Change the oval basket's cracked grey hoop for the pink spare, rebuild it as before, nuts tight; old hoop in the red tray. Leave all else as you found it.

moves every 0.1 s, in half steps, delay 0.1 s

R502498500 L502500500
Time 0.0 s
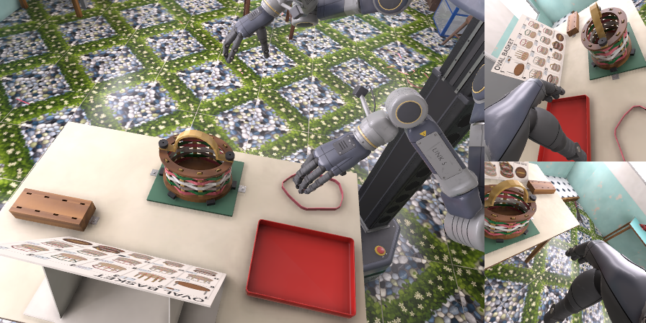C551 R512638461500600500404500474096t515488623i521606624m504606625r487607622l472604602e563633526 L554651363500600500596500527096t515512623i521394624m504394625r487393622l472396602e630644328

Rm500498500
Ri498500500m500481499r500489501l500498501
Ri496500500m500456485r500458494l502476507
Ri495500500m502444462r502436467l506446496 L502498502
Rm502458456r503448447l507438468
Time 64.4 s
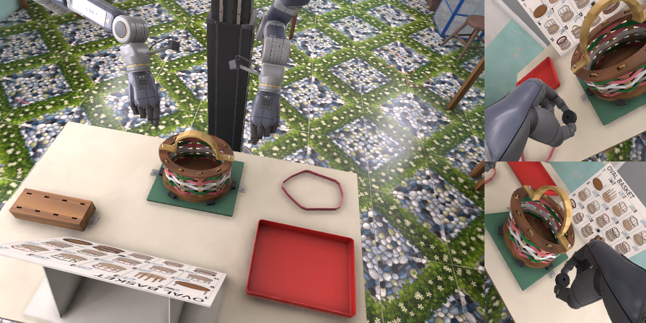C551 R447667420500600500524500403009t516530624i516564625m507545562r489543555l478542551e374615491 L520674410500600500517500599009t515470624i515436625m506455563r490457556l478458551e534640511

R494572518500510502500 L500586502
R498582508 L500584502
R500588502 L502570502
R502586502 L502550500
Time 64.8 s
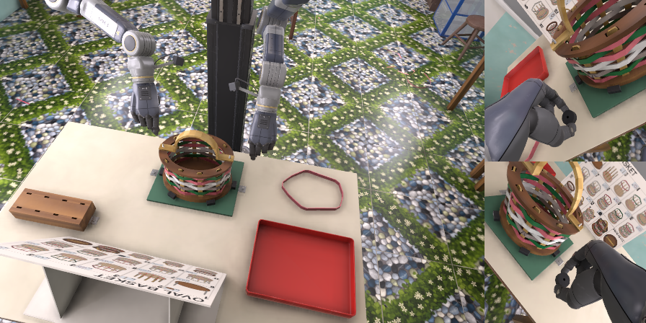C551 R445681423500600500517500402009t516530624i516564625m507545562r489543555l478542551e378620496 L520690411500600500517500599009t515470624i515436625m506455563r490457556l478458551e534639513

R502568502 L502536500
R502550502 L502528502t501490497i502510497
R502536500e504508492 L500516502t500496499i500504499
R502526500t501510498i501490497e496500482 Lt500501500i500499500
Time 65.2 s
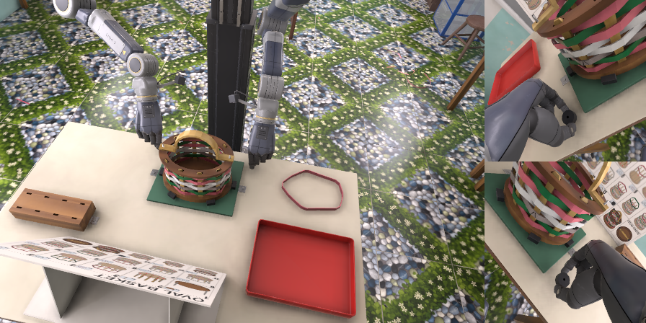C551 R445698423500600500518500402009t516530624i516564625m507545562r489543555l478542551e382625497 L521700411501600500517500599009t515470624i515436625m506455563r490457556l478458551e534639513

R500514500t500504499i500496499 Lt500502500i500498500
Rt500499500i500501500 Lt500503500i500497500
Rt500498500i500502500
Rt500497500i500503500 Lt500503500m500500501r500500501
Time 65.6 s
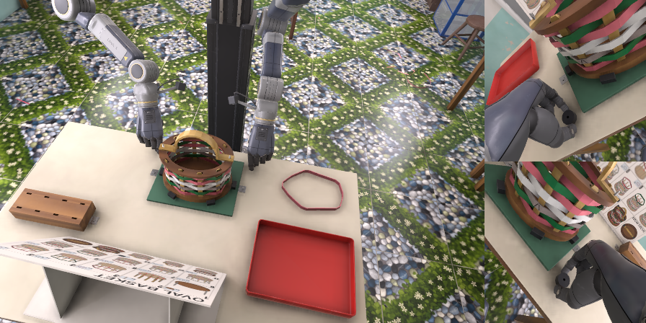C551 R445701423500600500518500402012t516528624i515565625m507545562r489543555l478542551e381625495 L520700411500600500517500599013t515473624i515433625m506455563r490457556l478458551e534639513

Rt500497500i500503500 Li500499500m500501505r500501502l500501501
Rm500500501 Lm500500506r500502506l501502505
Ri500502500m500499505r500499502l500499501 Li500499500m500500506r500501504l500502504
R502496502t500499500m500498507r500498506l501498505 Lm500500504r500501506l501502504
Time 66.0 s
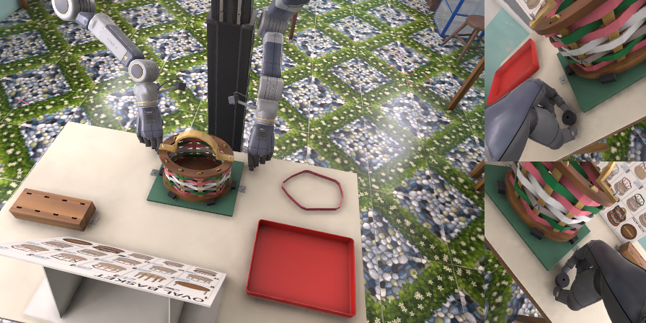C551 R445700423500600500518500402016t515525624i515568625m507545563r489543555l478542551e381625495 L520700411500600500517500599016t515475624i515431625m506456568r490459559l478460554e534639513

R502476502m500499509r500498504l501497505 Lm500499503r500501505l500501505
R500454502r500498506l501498506 L502496502m500500502r500501505
R500444502m500500502r500499505l500500503 L502476502m500500502r500500502
R502448502m499500502r500499505l500501503 L502452502m500500502r500500501
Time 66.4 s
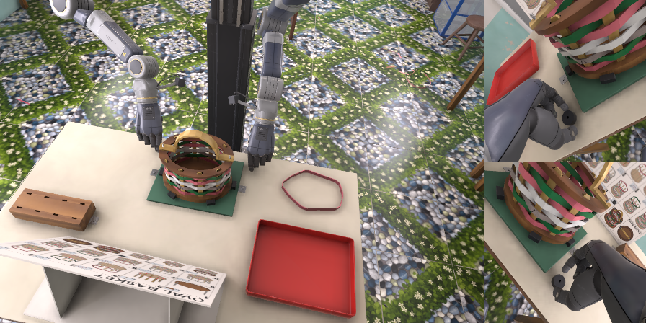C551 R445694423500600500518500402016t515525624i515569625m507543572r490541562l478539557e379622495 L520699411500600500517500599017t515475624i515431625m506456571r490460565l478461559e534639513

R502466502r500500502l501500502 L500444500m500500502
Rr500500501l501500501 L502448500m500500502
Rm500501501r500500501l501499501 L502466500
hold
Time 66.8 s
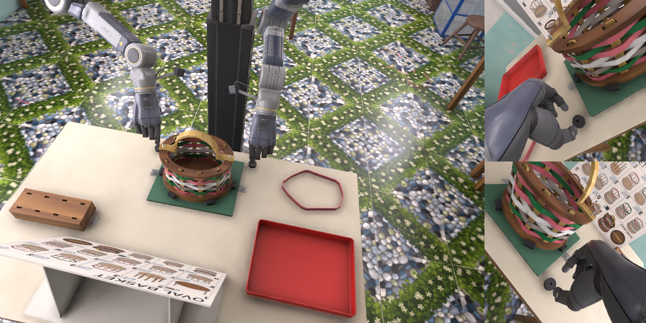C551 R445688424500600500518500402016t515525624i515569625m506543573r490540565l479539559e378620494 L521688411501600500517500599017t515475624i515431625m506456573r490460566l478461559e534639513

hold
L502500502
hold
Lt500504501i500495501m500500503
Lt500514502i502485502m499499518
Lt500526501i504474501m498480540
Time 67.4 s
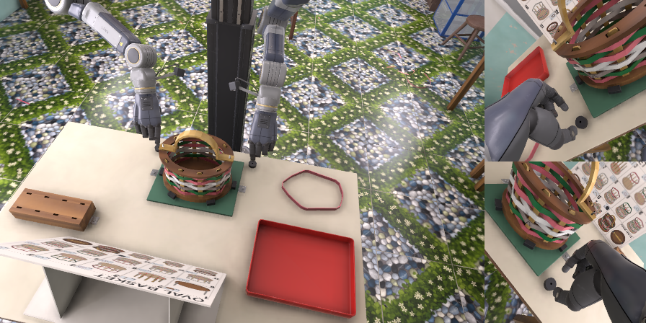C551 R445688423500600500518500402017t515525624i515570625m506544574r490540566l479539560e378620494 L520688411500600500517500599020t515477625i515428626m506457576r490460566l478461559e534639513

Lt500531498i504471498m498451546
Lt500524497i506480498m501441532
Li505489498m502459511
Li504496499m502479501
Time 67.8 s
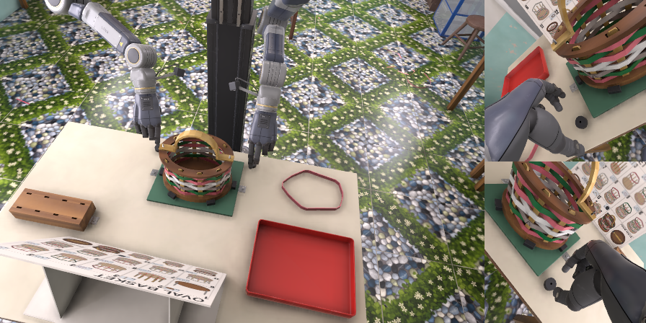C551 R445688423500600500518500402017t515525624i515570625m506544574r490540566l479539560e378620494 L520688411500600500517500599093t515509624i521397625m505406626r490460566l478461559e534639513

hold
Lm500496500
hold
Rt500497501i500503501
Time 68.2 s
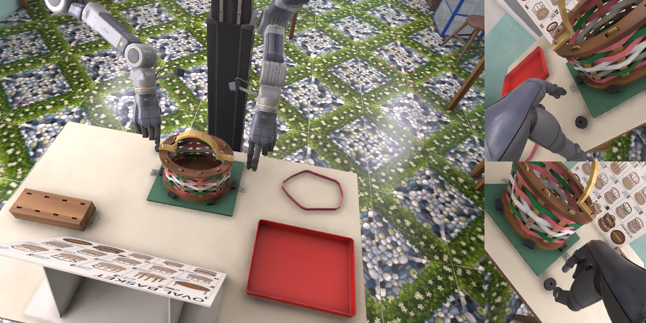C551 R445688423500600500518500402017t515525624i515570625m506544574r490540566l479539560e378620494 L520688411500600500517500599096t515512623i523397625m506394626r490460566l478461559e534639513

Rt499488502i499513502
Rt499476502i499526501
Rt500469499i500530498
Rt501474497i501523496
Ri501511497
